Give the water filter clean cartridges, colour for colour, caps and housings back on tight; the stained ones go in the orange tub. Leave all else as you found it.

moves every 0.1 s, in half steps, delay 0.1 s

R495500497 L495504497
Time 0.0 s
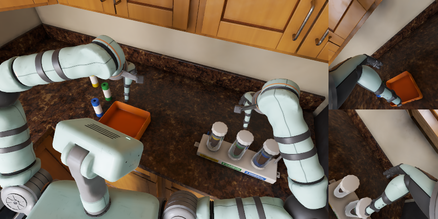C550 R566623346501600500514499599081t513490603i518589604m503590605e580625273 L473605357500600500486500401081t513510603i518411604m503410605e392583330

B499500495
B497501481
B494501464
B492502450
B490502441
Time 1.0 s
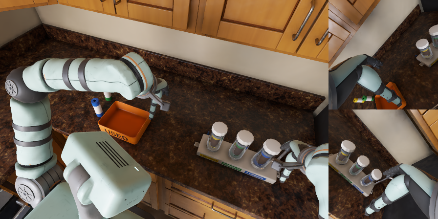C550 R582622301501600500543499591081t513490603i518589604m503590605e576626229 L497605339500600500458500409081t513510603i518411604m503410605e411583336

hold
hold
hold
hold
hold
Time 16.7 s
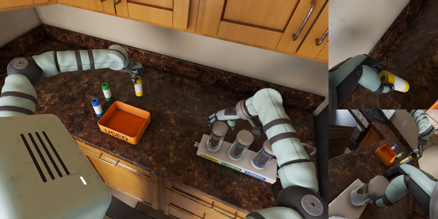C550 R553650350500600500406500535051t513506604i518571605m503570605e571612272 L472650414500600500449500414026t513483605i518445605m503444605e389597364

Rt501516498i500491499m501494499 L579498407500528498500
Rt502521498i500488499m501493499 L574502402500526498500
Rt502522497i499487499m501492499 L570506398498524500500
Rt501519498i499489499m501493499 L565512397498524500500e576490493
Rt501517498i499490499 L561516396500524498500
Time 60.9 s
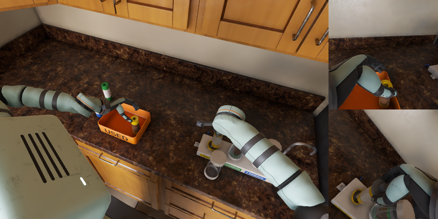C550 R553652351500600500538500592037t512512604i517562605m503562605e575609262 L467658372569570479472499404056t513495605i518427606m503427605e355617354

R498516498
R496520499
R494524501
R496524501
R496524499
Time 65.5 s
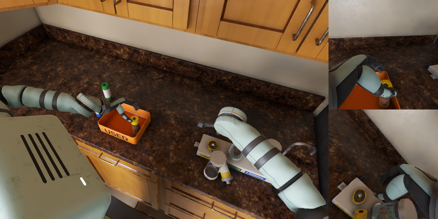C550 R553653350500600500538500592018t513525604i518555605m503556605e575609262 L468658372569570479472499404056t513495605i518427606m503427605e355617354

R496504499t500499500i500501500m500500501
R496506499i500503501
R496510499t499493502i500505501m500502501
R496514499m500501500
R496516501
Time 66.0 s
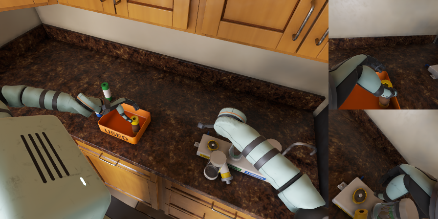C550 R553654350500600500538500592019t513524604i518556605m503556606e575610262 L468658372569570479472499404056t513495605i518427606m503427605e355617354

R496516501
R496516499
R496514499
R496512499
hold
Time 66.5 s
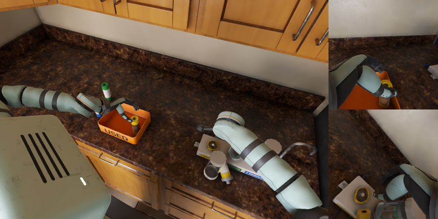C550 R553658350500600500538500592021t513522605i518556605m503556605e575612262 L468658372569570479472499404056t513495605i518427606m503427605e355617354

hold
hold
R494514499
R496526499
R496530499
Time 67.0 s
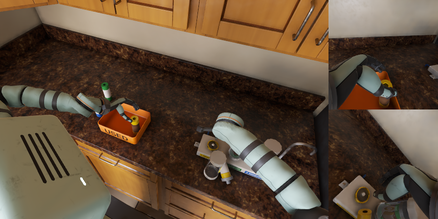C550 R553661350500600500538500592021t513522605i518556605m503556605e575614262 L468658372569570479472499404056t513495605i518427606m503427605e355617354

R496528499
R496518499
hold
hold
hold
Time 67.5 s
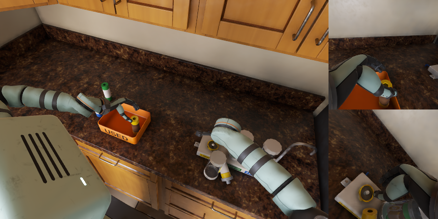C550 R553666350500600500538500592021t513522605i518556605m503556605e575616262 L468658372569570479472499404056t513495605i518427606m503427605e355617354

R496482499t500495500i500505500m500506500 L515500492502504502500
R496460499t500489500i500511500m500511500 L536496482503508506500t500493500i500504500m500503500
R496438499500502502500t500484500i500516500m500516500 L559492475505514509500t500499500i500501500m500502500
R500420498500504502500i500512500 L578492468510520511500t500495500i500503500m500502500
R513406490501506506500 L591490462514528514500t501486498i500510499m500506499
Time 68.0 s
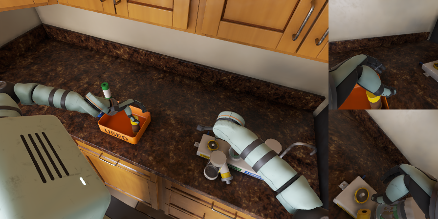C550 R553655350499600501539500592044t513511605i518568605m503568606e575612262 L478657368563574476464500407051t513492605i518429606m503428605e363618359

R524398482503506510500 L599488461519532515500t500497500i500502500m500502500e634486542
R538402472506508511500 L601490458520534513500t500503500i500498500m501500500e638480530
R549412464505508509500 L601490456522538513500i500495500m500498500
R549428464503506508500 L601492456526540512500m500498500
R542448467503506508500 L601496456528540508500
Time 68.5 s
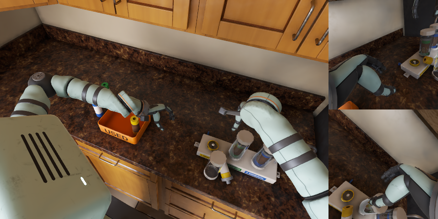C550 R565628343490599505545500589054t513506605i518572605m503573605e576600250 L509654356541588474432510427049t513491605i518430605m503430605e399614367

R533462475503504506500 L599498459527540506500
R522474483 L599498457529542504500
R509486491 L599504457528540500500
L599510457526538496500
L593518460523536494500
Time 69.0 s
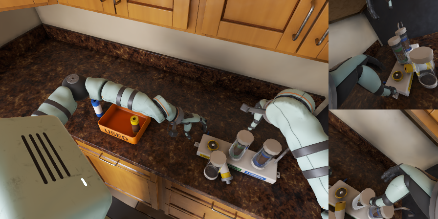C550 R571622339488599507547500588054t513506605i518572605m503573605e576599245 L534655346529594483411520458050t513492605i518430605m503429605e423613364

L583526463521532495500
L562538470515524494500e582528451
L539546480511516494500e560532458
L517546491507510495500e542534469
L500540498
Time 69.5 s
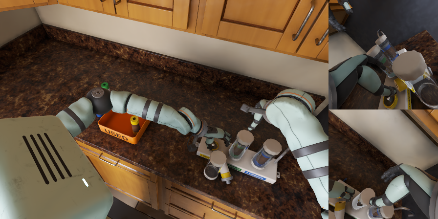C550 R571622339488599506547500588054t513506605i518572605m503573605e576599246 L553664338529595491405527485050t513492605i518430605m503429605e442619354

L494526499502502498500
hold
hold
hold
L499512492500496500500
L504526487
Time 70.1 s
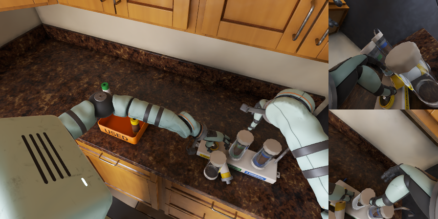C550 R571622339488599506547500588054t513506605i518572605m503573605e576599245 L554669338530595492405529486050t513492605i518430605m503429605e444624353

L507538483498496500500
L508542485
L504534487
L501526492
L497514494
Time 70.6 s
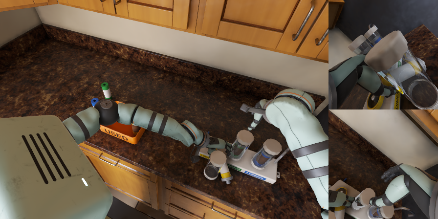C550 R571622339488599506547500588054t513506605i518572605m503573605e576599245 L557677335530595491405528484050t513492605i518430605m503429605e447629350

hold
hold
Lt500497500i500503500m500503500
Lt500495500i500505500m500505500
Li500505500
Lt500495500i500505500m500505500
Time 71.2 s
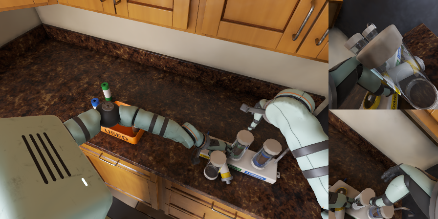C550 R571622339488599506547500588054t513506605i518572605m503573605e576599245 L557679335530595491405528484044t513489605i518433605m503432605e448630349

Lt500496500i500505500m500505500
Lt500496500i500505500m500505500
Lt500496500i500505500m500505500
Lt500496500i500505500m500505500
Lt500495500i500505500m500505500
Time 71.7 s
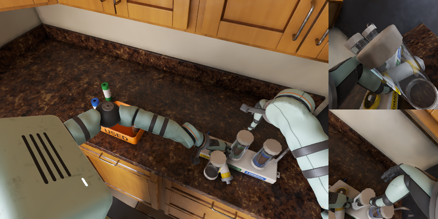C550 R571622339488599506547500588054t513506605i518572605m503573605e576599245 L557679335530595491405528484031t513484605i518440605m503440605e448630349

Lt500499500i500501500m501500500
Lt501487497i499507498m500503499
Lt502475492i499514495m500507497
L493500497t503467488i499520493m500510496
L496488501500498498500t503469488m500511496
L497476505498496498500t503469488i500521493m500512496
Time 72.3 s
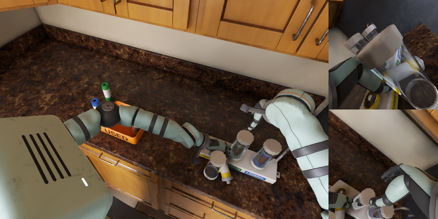C550 R571622339488599506547500588054t513506605i518572605m503573605e576599245 L557679335530595491405528484028t513481604i517441605m503441605e448630349

L495472507492494499500
L493472509488492498500
L493484505491494497500
hold
L493500497
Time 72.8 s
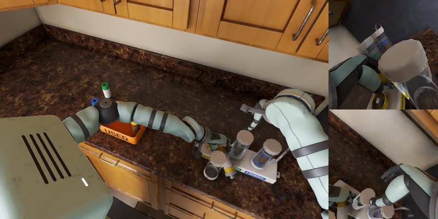C550 R571622339488599506547500588054t513506605i518572605m503573605e576598245 L558673337532594487407528477027t513481604i519442605m503441605e447628350

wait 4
L491500495
hold
L493500497
hold
hold
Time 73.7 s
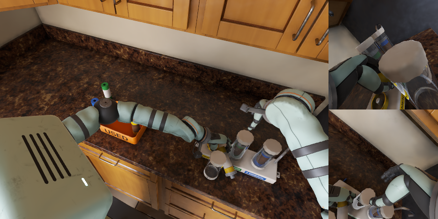C550 R571622339488599506547500588054t513506605i518572605m503573605e576598245 L558672337532594487407528477027t513481604i519442605m503441605e447628350

hold
L492484501494498499500
L491466509484496498500
L491450518473494498500
L489438524464492499500
L488434528455492499500
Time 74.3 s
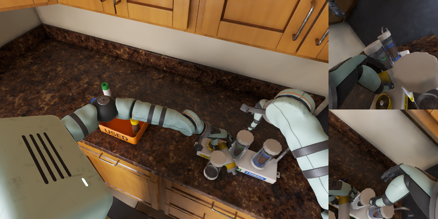C550 R571622339488599506547500588054t513506605i518572605m503573605e576598245 L558666339533592477408526471027t513481604i519442605m503441605e445625352

R492500499 L484438527453490497500
R480506503500502502500 L475454524455486497500
R466512505503504506500 L463470520461480498500e485496510
R449518508505504507500 L444480521467472497500e461478526
R432522508505504509500 L430486521471466494500
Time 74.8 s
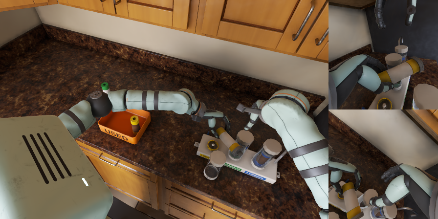C550 R568623339486599508548500588054t513506605i518572605m503573605e576599246 L553651346539575447413512452027t513481604i519442605m503441605e438624356

R423526512505504509500 L422492518477462493500
R419528512506506511500 L419496512479462495500
R425528509506506511500 L424498507483468496500
R437524510505504509500 L436500506487472496500
R451518508503502508500 L450500506491476495500
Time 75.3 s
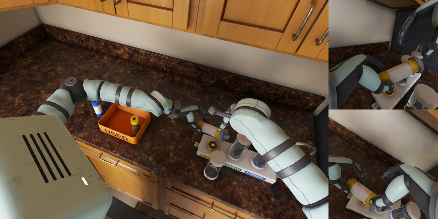C550 R549630343478596514553500585054t513506605i518572605m503573605e575600251 L535648351561561449435502424027t513481604i519442605m503441605e416619366

R462514504503502506500 L464500503495482497500
R478508501 L480502499498492498500
hold
L496502499i498522492m501512496
hold
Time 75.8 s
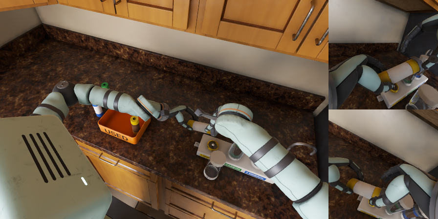C550 R541633344474595517554500584054t513506605i518572605m503573605e575601254 L527648352569557455445500416027t513481604i519442605m503441605e409625367

hold
R494500499 L496500499
R490512502
R484532504
R483544505500502498500
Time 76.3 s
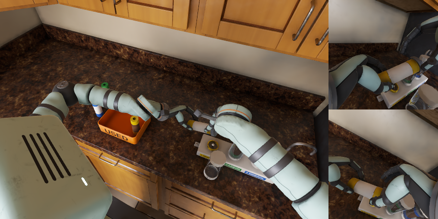C550 R540635344474595517554500584054t513506605i518572605m503573605e575602254 L527648352569557455445500416027t513481604i519442605m503441605e408625367

R483544505
R484530504498500498500
R490514502
hold
R496502499
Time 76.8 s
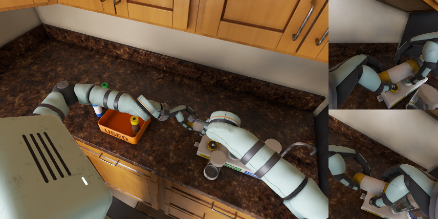C550 R538643345475596516554500584054t513506605i518572605m503573605e575605258 L528648352569557455445500416027t513481604i519442605m503441605e409625367

hold
Rt500505500i500494500m500495500
hold
Rt500505500m500495500
Rt500504500i500495500m500495500
Rt500504500i500495500m500495500
Rt500504500i500495500m500495500
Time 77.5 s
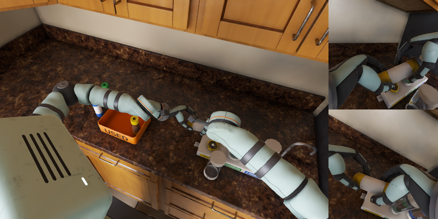C550 R538643345475596516554500584043t513511605i518566605m503567605e575605258 L528648352569557455445500416027t513481604i519442605m503441605e409625367

Rt500504500i500495500m500495500
Rt500504500i500496500m500495500
Rt500504500i500496500m500495500
Rt500504500i500496500m500495500
Rt499500500i500501500m500494500
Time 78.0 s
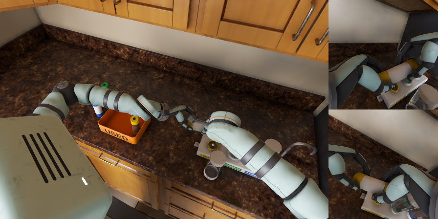C550 R538643345475596516554500584031t513516605i518560605m503560605e575605258 L528648352569557455445500416027t513481604i519442605m503441605e409625367

Rt500507499i500497499m500498499
Rt501518495i500490497m500495497
Rt503529491i499483495m500492496
Rt503530489i499482494m500490496
Rt503529490i499481494m501489496
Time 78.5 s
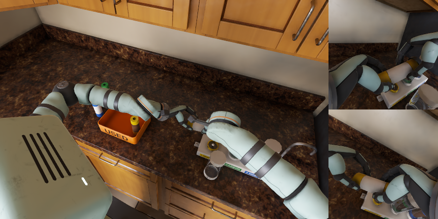C550 R538643345475596516554500584027t513519604i518558605m503558605e575605258 L528648352569557455445500416027t513481604i519442605m503441605e409625367

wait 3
Lt502483496i498511497m500506499
Lt499500500i500501500m500501500
Lt500501500i500499500m500499500
Lt500501500i501499500m500498500
Lt500501500i500498500m500498500
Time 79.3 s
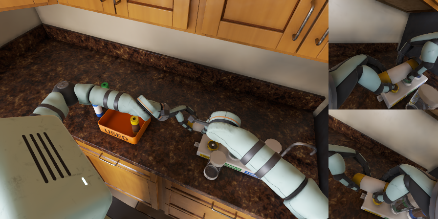C550 R538643345475596516554500584026t513519604i517557605m504558605e575605258 L528648352569557455445500416030t513483605i519441605m503440605e409625367

Lt500502500i500498500m500497500
Lt500508499i500491500m500492500
Lt500510500i499488500m500489500
Lt500508500i499491500m500492500
Lt500504500
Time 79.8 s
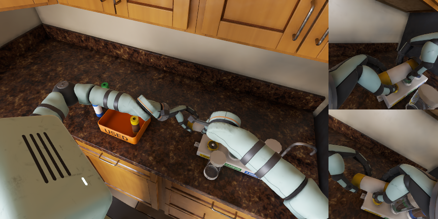C550 R538643345475596516554500584026t513519604i517557605m504558605e575605258 L528648352569557455445500416044t513490604i519433606m503433605e409625367

hold
hold
hold
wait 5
L490494503
L479480509
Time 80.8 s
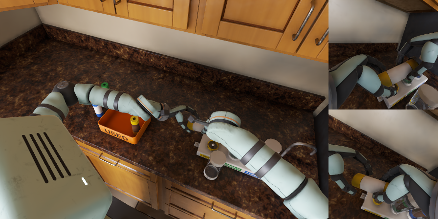C550 R538643345475596516554500584026t513519604i517557605m504558605e575605258 L528648352569557455445500416052t512493604i518428605m503429605e409625367

L464476518
L454482527500498500500
R500502502497498492500 L441490535500496502500
R511506506489494481500 L424500544503492506500e453472499
R520512511479490467500 L408506548505488509500e445472496
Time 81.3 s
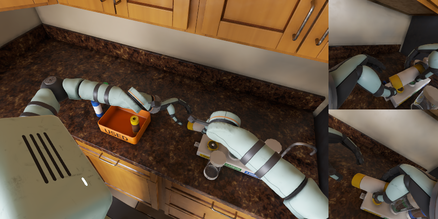C550 R538643346477596515554500584026t513519604i517557605m504558605e575605258 L518643358569558456447500415052t512493604i518428605m503429605e398620368

R522518515470484450500 L397506544505486509500e436472492
R522522515464482439500 L391508539506484511500
R522524515465480432500 L390506535506484513500
R520532511469480430500 L395506528506484515500
R515538508471480430500 L404508521506484515500
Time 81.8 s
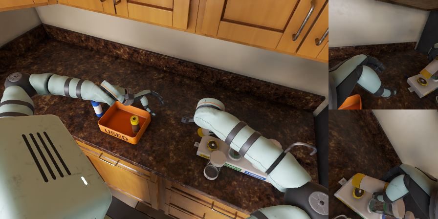C550 R547648349524596488541501591026t513519604i517557605m504558605e569602273 L491644370568566469459500409052t512493604i518428605m503429605e374613363

R511540506476482435500e476514544 L421508514504488512500
R505542503481484444500 L441506511502492510500
R498542502488488461500 L463504508501494506500
R496540501495494483500
R495532497499500494500 L494502499
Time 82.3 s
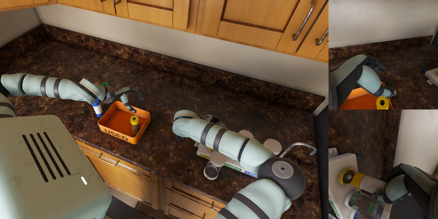C550 R552658350571567479527501596026t513519604i517557605m504558605e561605286 L473646375564574479469500405052t512493604i518428605m503429605e360608356

hold
R496502499500500500500
hold
hold
hold
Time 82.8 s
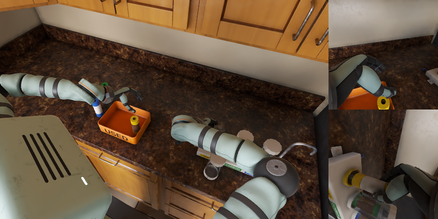C550 R552662350573565479527501596026t513519604i517557605m504558605e560608287 L472646375564574479469500405052t512493604i518428605m503429605e360608355

hold
L496504501
hold
L496502501
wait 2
R496504499500500502500
R496508499499500504500
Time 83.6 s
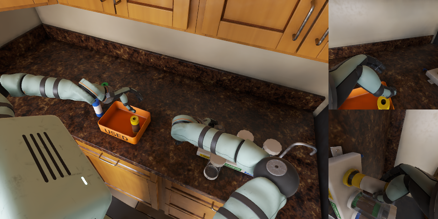C550 R552662350573565479527501596026t513519604i517557605m504558605e561608287 L472646375564574479469500405052t512493604i518428605m503429605e360608356

R496508499
R496510499500502502500
R496512499
R496512499
R496512499
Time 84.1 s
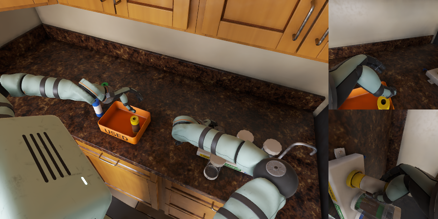C550 R553665350571567478527502596026t513519604i517557605m504558605e561609287 L472646375564574479469500405052t512493604i518428605m503429605e360608356

R496512499
R494510499
R494508499
hold
Rm499490497
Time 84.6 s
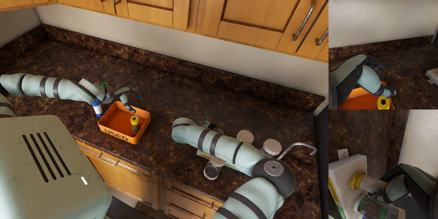C550 R552667351571567478527502596026t513519604i517557605m504558605e561611288 L472646375564574479469500405052t512493604i518428605m503429605e360608356

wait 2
Rt501515496i500490497m501495498
Rt501500500i501500500m501500500
Rt500499500i500501500m501501500
Rt500499500i500502500m501502500
Rt500499500i499502500m500503500
Rt500498500i500503500m500503500
Rt500492500i500508500m500508500
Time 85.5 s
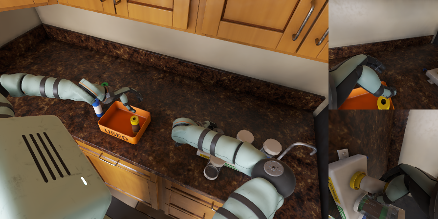C550 R552667351571567478527502596031t513516605i517560605m504560605e561611288 L472646375564574479469500405052t512493604i518428605m503429605e360608356

Rt500488500i500513500m500513500
Rt500490500i500511500m500511500
Rt500495500
hold
hold
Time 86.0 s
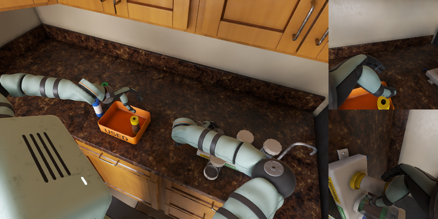C550 R552667351571567478527502596055t513505605i517573605m503573605e561611288 L472646375564574479469500405052t512493604i518428605m503429605e360608356

R496498499503500504500
R498492498504502512500
R497486496507504521500
R499478496511504531500
R500472498514506540500
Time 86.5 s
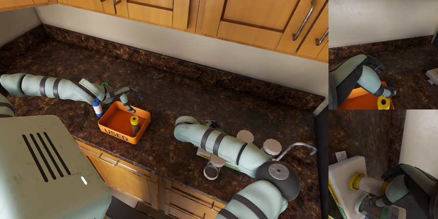C550 R552666350565573479529502596056t513505605i517573605m503573605e563610285 L472646375564574479469500405052t512493604i518428605m503429605e360608356

R502468498515508548500
R503466495518508550500
R501468496520508550500
R501472496519508546500
R502476498516508538500
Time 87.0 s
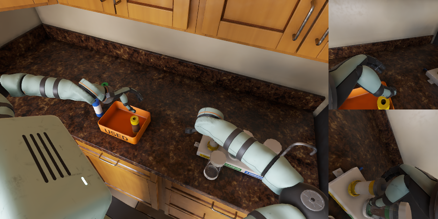C550 R553658350526596489534501594056t513505605i517573605m503573605e571608271 L472646375564574479469500405052t512493604i518428605m503429605e360608356

R500482498512506528500
R498486498511504521500
R496492499506502513500
hold
R496502499500500502500
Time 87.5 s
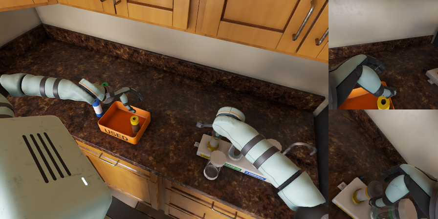C550 R553653350501600500538500592056t513505605i517573605m503573605e575608262 L472646375564574479469500405052t512493604i518428605m503429605e360608356

hold
R496500499
Rt500505500i500494500m500494500
Rt500511500i500488500m500489500
Rt500511500i500488500m500488500
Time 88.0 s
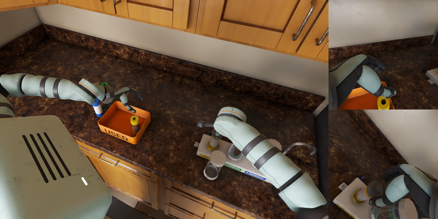C550 R553653350500600500538500592047t513509605i517568605m503569606e575608262 L472646375564574479469500405052t512493604i518428605m503429605e360608356

Rt500511500i500488500m500488500
Rt500510500i500495500m500495500
Rt500503500i500495500m500495500
Rt500504500
Rt500503499i500497499m500497499
